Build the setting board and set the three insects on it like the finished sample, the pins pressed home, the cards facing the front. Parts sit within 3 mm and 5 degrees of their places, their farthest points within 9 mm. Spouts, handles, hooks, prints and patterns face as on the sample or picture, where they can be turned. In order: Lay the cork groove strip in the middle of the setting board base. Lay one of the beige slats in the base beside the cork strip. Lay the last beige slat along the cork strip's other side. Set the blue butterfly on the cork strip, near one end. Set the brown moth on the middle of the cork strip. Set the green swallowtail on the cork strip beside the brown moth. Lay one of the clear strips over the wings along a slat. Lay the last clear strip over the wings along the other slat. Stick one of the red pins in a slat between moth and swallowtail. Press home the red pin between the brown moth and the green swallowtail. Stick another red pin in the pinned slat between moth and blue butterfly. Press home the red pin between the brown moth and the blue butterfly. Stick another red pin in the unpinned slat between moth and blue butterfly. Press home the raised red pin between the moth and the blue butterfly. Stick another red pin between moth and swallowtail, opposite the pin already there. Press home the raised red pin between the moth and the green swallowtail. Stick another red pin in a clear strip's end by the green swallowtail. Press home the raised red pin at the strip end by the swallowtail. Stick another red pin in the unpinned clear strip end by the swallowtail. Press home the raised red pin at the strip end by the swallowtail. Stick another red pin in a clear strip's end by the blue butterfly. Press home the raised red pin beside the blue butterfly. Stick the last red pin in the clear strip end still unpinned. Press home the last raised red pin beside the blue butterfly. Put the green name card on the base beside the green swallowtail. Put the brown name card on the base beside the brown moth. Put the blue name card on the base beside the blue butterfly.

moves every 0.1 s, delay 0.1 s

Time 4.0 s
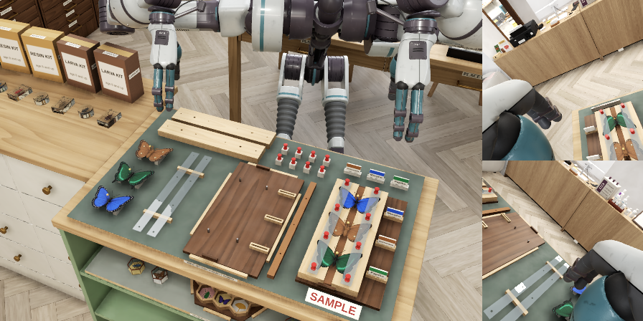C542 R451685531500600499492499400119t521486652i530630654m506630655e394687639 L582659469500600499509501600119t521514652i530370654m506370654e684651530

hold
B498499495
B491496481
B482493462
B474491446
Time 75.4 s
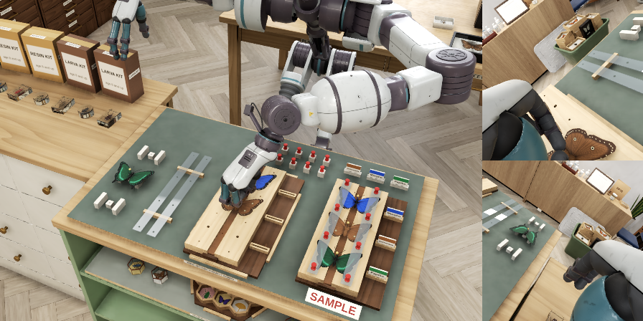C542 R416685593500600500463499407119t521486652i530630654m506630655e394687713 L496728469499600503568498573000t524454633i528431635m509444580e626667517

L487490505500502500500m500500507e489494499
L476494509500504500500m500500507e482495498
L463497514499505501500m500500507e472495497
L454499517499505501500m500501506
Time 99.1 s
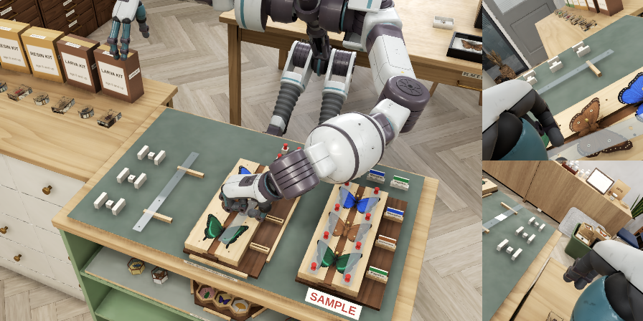C542 R416685593500600500463499407119t521486652i530630654m506630655e394687713 L499727455498600508592505461007t523462634i527425635m509444579e600688514

hold
hold
hold
L499500500502498496500
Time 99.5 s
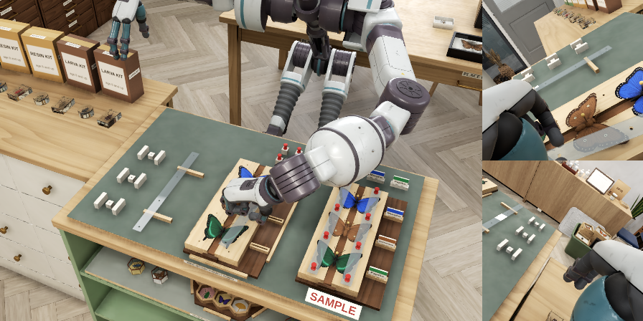C542 R416685593500600500463499407119t521486652i530630654m506630655e394687713 L499728455499600508592504461007t523462634i527425635m509444579e600688514

L499500500503496492500
L498499500503495491500
L499500500503495493500
L500504500502497496500
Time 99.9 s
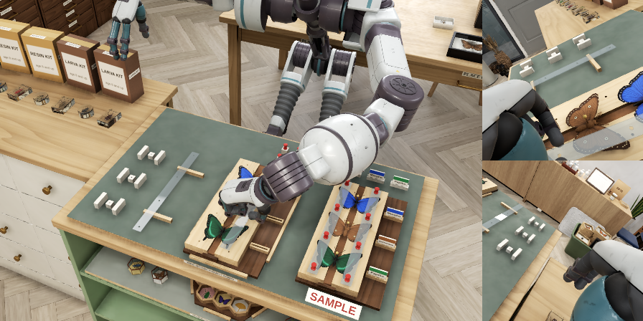C542 R416685593500600500463500407119t521486652i530630654m506630655e394687713 L499728455508599513594496467007t523462634i527425635m509444579e595685514

L501509500
L501510500
L500509500
L499506500
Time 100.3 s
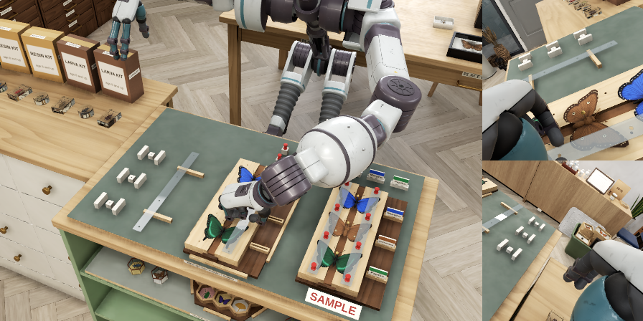C542 R416685592500600500463500407119t521486652i530630654m506630655e394687713 L499732455509599513595495468007t523462634i527425635m509444579e595687514

L499505500
L500502500
hold
hold
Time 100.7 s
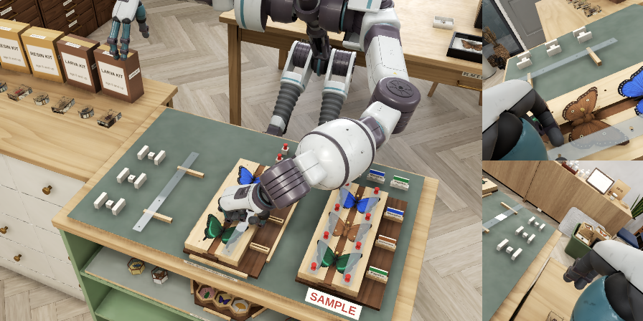C542 R416685593500600500463499407119t521486652i530630654m506630655e394687713 L499733455509599513595495468007t523462634i527425635m509444579e595688514

hold
Lt502494498i501505498
Lt500498499i500502499
Lt500501500i500499500
hold
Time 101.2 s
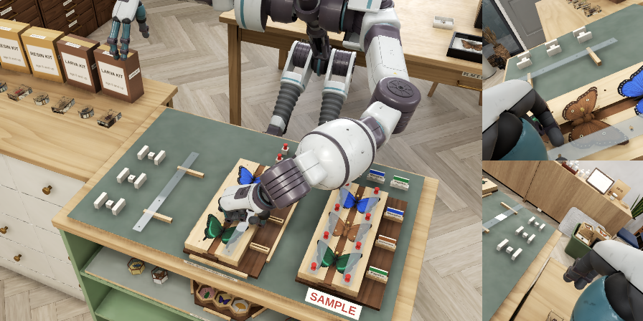C542 R416685593500600500463499407119t521486652i530630654m506630655e394687713 L499733455509599513595495468007t523462634i527425635m509444579e595688514

Lt500501500i500498500
Lt500502500
Lt500504500i500497500
Lt500503500i500497500
hold
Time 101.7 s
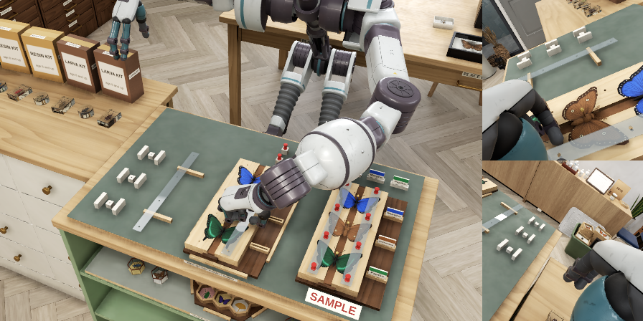C542 R416685593500600500463499407119t521486652i530630654m506630655e394687713 L499733455509599513595495468011t523465634i527422635m509444579e595688514

hold
L500499500
L500495500
L498490501e499491500
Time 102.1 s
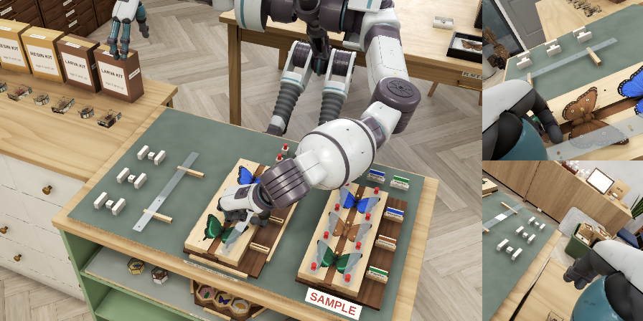C542 R416685593500600500463499407119t521486652i530630654m506630655e394687713 L499733455509599513595495468013t523466634i527420635m509444579e595687514

L492490503499500501500
L484493507498501501500i499499500m500501503
L474497511498502502500m500501507
L464497514498502503500m500500507
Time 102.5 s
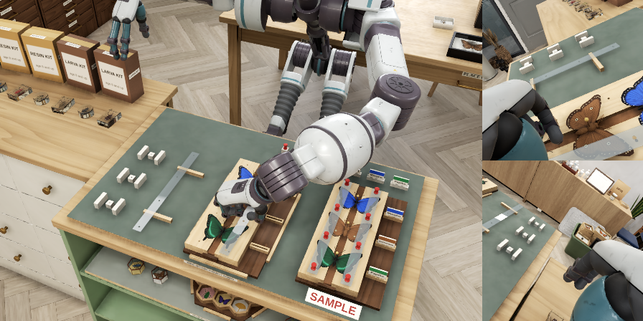C542 R416685593500600500463499407119t521486652i530630654m506630655e394687713 L494729457509599512594496467013t523466634i526420635m509445580e592685515

L456499517498501503500t501499500i500499500m500500508e478500503
L451500519498501503500m500500507e473499504
L449499520497502503500m500501506e471499506
L449500520497502503500e468500507
